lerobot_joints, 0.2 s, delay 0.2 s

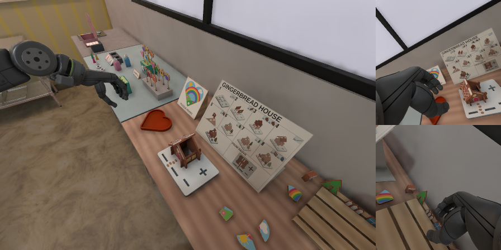R joints 63 121 -104 122 25 -21 79, 284 -537 191, 10 1 -99, 89 -45 9, 35, tips 12 15 104, 18 63 105, 4 63 105, -11 64 102, -23 66 91. L joints 121 73 -115 109 113 -48 0, 503 250 401, -2 -26 -97, -83 54 -13, 26, tips 13 -20 104, 18 -58 105, 3 -58 105, -11 -59 102, -23 -60 92. Torso joints 890. Base. Camera 132 7 701, 69 6 -72, 9 -100 0
{"right_j1.pos": 63.0, "right_j2.pos": 120.9, "right_j3.pos": -104.2, "right_j4.pos": 122.2, "right_j5.pos": 25.4, "right_j6.pos": -20.6, "right_j7.pos": 78.7, "right_grip.pos": 44, "right_thumb_x.pos": 12.1, "right_thumb_y.pos": 15.1, "right_thumb_z.pos": 104.1, "right_index_x.pos": 18.0, "right_index_y.pos": 63.2, "right_index_z.pos": 105.1, "right_middle_x.pos": 3.8, "right_middle_y.pos": 63.2, "right_middle_z.pos": 104.9, "right_ring_x.pos": -10.7, "right_ring_y.pos": 63.9, "right_ring_z.pos": 102.1, "right_little_x.pos": -23.0, "right_little_y.pos": 65.8, "right_little_z.pos": 91.5, "left_j1.pos": 121.2, "left_j2.pos": 73.1, "left_j3.pos": -114.6, "left_j4.pos": 108.7, "left_j5.pos": 113.3, "left_j6.pos": -48.0, "left_j7.pos": -0.4, "left_grip.pos": 32, "left_thumb_x.pos": 12.8, "left_thumb_y.pos": -20.0, "left_thumb_z.pos": 104.0, "left_index_x.pos": 17.8, "left_index_y.pos": -58.4, "left_index_z.pos": 105.4, "left_middle_x.pos": 3.4, "left_middle_y.pos": -58.3, "left_middle_z.pos": 105.3, "left_ring_x.pos": -10.8, "left_ring_y.pos": -59.2, "left_ring_z.pos": 102.3, "left_little_x.pos": -23.5, "left_little_y.pos": -60.4, "left_little_z.pos": 92.2, "t1.pos": 890.2, "forward.pos": 0.0, "left.pos": 0.0, "turn_left.pos": 0.0}

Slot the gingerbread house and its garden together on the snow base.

{"right_j1.pos": 67.3, "right_j2.pos": 122.2, "right_j3.pos": -114.8, "right_j4.pos": 115.7, "right_j5.pos": 20.6, "right_j6.pos": -22.0, "right_j7.pos": 82.3, "right_grip.pos": 44, "right_thumb_x.pos": 12.2, "right_thumb_y.pos": 15.4, "right_thumb_z.pos": 104.1, "right_index_x.pos": 17.9, "right_index_y.pos": 62.8, "right_index_z.pos": 105.0, "right_middle_x.pos": 3.8, "right_middle_y.pos": 62.7, "right_middle_z.pos": 104.8, "right_ring_x.pos": -10.7, "right_ring_y.pos": 64.0, "right_ring_z.pos": 102.1, "right_little_x.pos": -23.0, "right_little_y.pos": 65.9, "right_little_z.pos": 91.2, "left_j1.pos": 121.2, "left_j2.pos": 73.0, "left_j3.pos": -114.6, "left_j4.pos": 108.6, "left_j5.pos": 113.3, "left_j6.pos": -48.0, "left_j7.pos": -0.4, "left_grip.pos": 32, "left_thumb_x.pos": 12.8, "left_thumb_y.pos": -20.0, "left_thumb_z.pos": 104.0, "left_index_x.pos": 17.8, "left_index_y.pos": -58.3, "left_index_z.pos": 105.4, "left_middle_x.pos": 3.4, "left_middle_y.pos": -58.4, "left_middle_z.pos": 105.3, "left_ring_x.pos": -10.8, "left_ring_y.pos": -59.2, "left_ring_z.pos": 102.3, "left_little_x.pos": -23.5, "left_little_y.pos": -60.5, "left_little_z.pos": 92.2, "t1.pos": 890.2, "forward.pos": 0.0, "left.pos": 0.0, "turn_left.pos": 0.0}
